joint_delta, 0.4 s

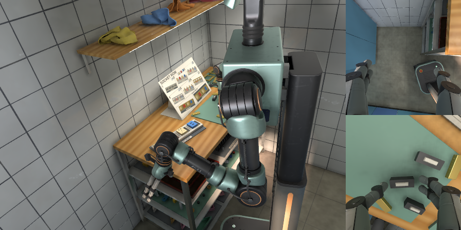R joints -7 56 48 67 -63 37, 276 -695 39, 0 0 -100, 26 -97 0, 65, tips 0 -42 146, 12 40 147, -12 41 147. L joints -12 5 135 5 -105 72, 385 248 217, 29 0 -96, -35 -93 -11, 126, tips 0 75 145, 12 -74 147, -12 -74 147. Torso joints 885. Base. Camera 19 855 1011, 32 -77 -56, -95 -29 -15

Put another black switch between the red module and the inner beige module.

R517487478487504487501t500500500i500500500m500500500 B500500500
